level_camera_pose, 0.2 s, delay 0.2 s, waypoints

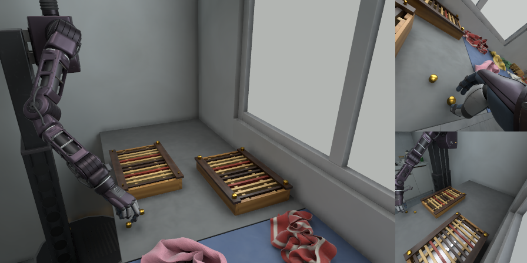R -225 577 694, 0 100 0, 97 0 -24, 28, tips 13 19 105, 20 59 105, 5 60 105, -8 33 55, -18 33 50. Base. Camera 614, 0 38 92, 100 1 0
R444644424500600500597500476028t500500500i500500500m500500500r500500500l500500500 B500500500

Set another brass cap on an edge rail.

R444650424501600500597499476029
